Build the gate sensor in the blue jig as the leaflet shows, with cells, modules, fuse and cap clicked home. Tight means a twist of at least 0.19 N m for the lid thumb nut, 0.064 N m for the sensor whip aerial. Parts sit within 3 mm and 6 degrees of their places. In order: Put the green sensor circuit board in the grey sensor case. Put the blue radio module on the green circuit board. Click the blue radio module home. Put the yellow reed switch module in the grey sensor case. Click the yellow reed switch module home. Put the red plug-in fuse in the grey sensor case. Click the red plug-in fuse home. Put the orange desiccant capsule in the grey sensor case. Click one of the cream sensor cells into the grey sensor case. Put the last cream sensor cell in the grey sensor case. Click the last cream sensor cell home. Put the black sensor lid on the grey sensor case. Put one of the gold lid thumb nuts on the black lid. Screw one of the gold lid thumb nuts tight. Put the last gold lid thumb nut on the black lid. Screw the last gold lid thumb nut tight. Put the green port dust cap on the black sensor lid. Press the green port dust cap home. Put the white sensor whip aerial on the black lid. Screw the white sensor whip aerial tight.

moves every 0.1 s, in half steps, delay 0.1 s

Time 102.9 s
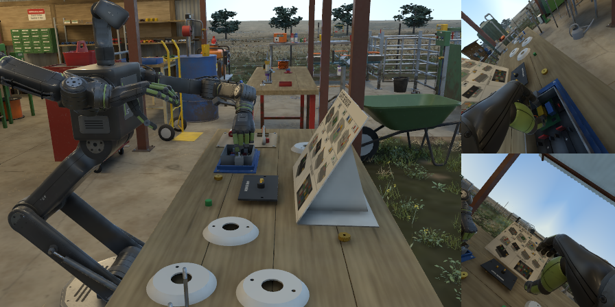C517 R455556519570571511570430510070t515505625i521589626m504589625r488590622l473591608e335518524 L506609599498600492508508599009t516471624i515437626m506457569r490459561l479460555e478566693

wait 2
Lt499499500i500502500
Lt500499500i500501500
Lt500502500i500498500
Lt501504500i500497500
Lt500503500
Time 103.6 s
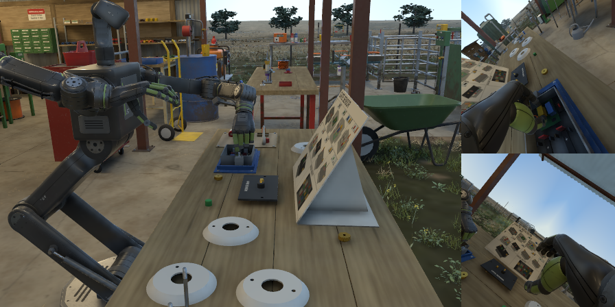C517 R455556519570571511570430510070t515505625i521589626m504589625r488590622l473591608e335518524 L506609599498600492508508599011t515472624i515436626m506457569r490459561l479460555e478566693

Lt500501500i500497500m500500501r500500501l500500501
Lm500500502r500500502l500500502
Lm500500502r500501503l500501502
Lm500500502r500501503l500501502
Lm500500502r500500502l500500502
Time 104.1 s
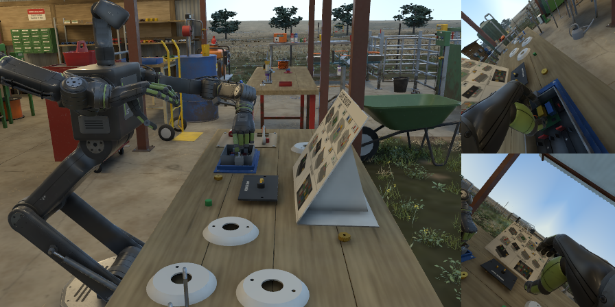C517 R455556519570571511570430510070t515505625i521589626m504589625r488590622l473591608e335518524 L506609599498600492508508599014t516474624i515432626m506457571r490459564l478461558e478566693

Lm500500502r500500502
Lm500500502l501500501
Lm500500502
L501494502
L501486502
L498478501
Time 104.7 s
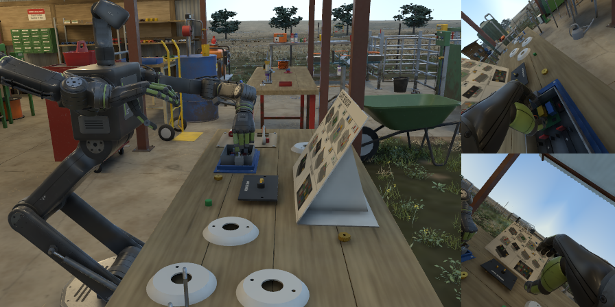C517 R455556519570571511570430510070t515505625i521589626m504589625r488590622l473591608e335518524 L506608599498600492508508599014t516474624i515432626m506457574r490460566l479461559e478566693

L498478501
L500482503
hold
hold
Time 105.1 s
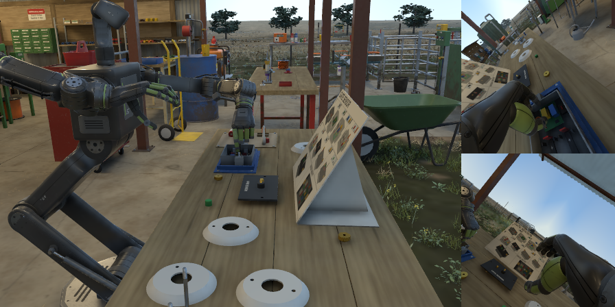C517 R455556519570571511570430510070t515505625i521589626m504589625r488590622l473591608e335518524 L506604599498600492508508599014t516474624i515432626m506457574r490460566l479461559e478564693

hold
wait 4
L500498500503486500500t499496500i500507500e500484507
L500498500506470501500
L500498500506464501500t499496500i500507499
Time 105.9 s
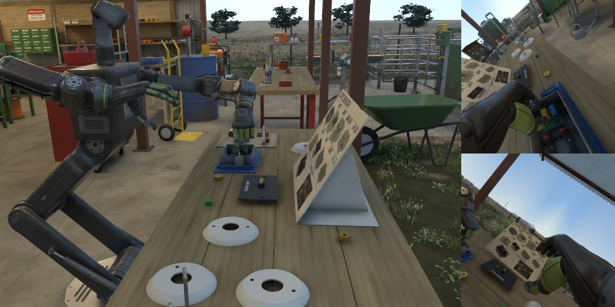C517 R455556519570571511570430510070t515505625i521589626m504589625r488590622l473591608e335518524 L506604599499600493501507600011t515472624i515435626m506457574r490460566l479461559e478561694

L500500500506464501500t500496500i501507499
L500500500506464501500t500496500i501506500
L500498500506464501500t500496500
L500498500507464503500t500496500i500505500
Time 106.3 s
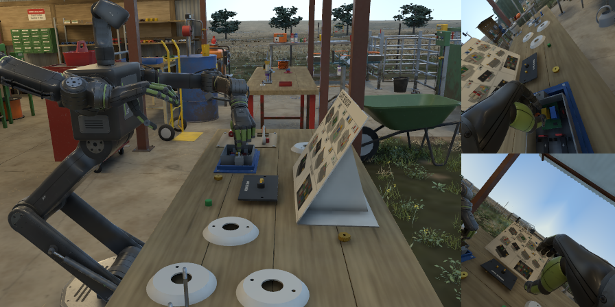C517 R455556519570571511570430510070t515505625i521589626m504589625r488590622l473591608e335518524 L506604599499600497474502597002t515467624i516443626m506457574r490460566l479461559e478557695

L502498499507464503500t500496500i500506500e503468488
L502500499507464500500t500496500
L500500500506468501500t500495500
L498502501503480500500t500496500i500501500
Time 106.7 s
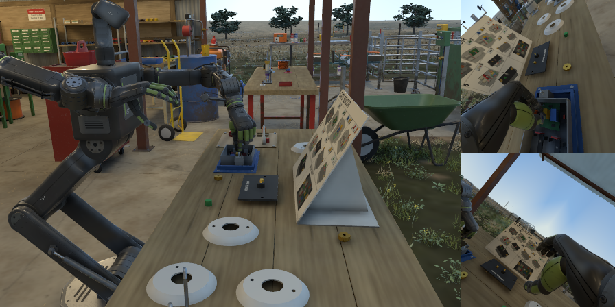C517 R455556519570571511570430510070t515505625i521589626m504589625r488590622l473591608e335518524 L506604599499600501452498588000t515463624i517448626m506457574r490460566l479461559e479552693

L500506503t500495500i500501500
L500510503t500497499i500504499
L500514503501500502500t501492497i502509497m500500498r500500498l500500499
L501516504t501487495i502513495m500500497r500500497l500500497
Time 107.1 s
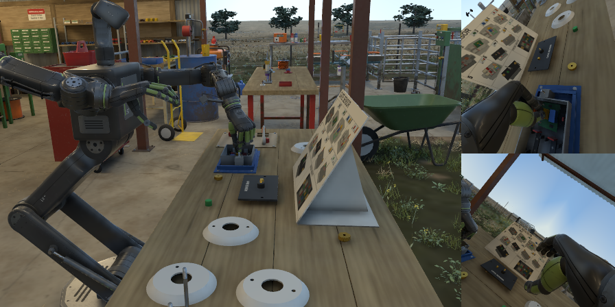C517 R455556519570571511570430510070t515505625i521589626m504589625r488590622l473591608e335518524 L506605599498600502445497583000t515461625i517448626m506457574r490460566l479461559e479552692

L501520504t501486495i502514495m500500497
L500524507i502513495m500500497r500500497l501500497
L500530507m500500497r500500497l501499498
L501534509m500500497l501499498
